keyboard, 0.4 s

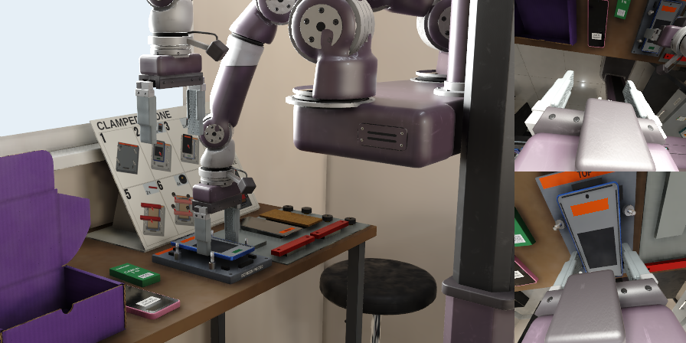R -75 453 1391, 1 100 0, 59 -1 80, 76. L -135 195 1174, 0 100 0, 64 0 77, 94. Base. Camera 497, 0 22 98, 100 0 0

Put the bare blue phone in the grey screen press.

R> f14 x10
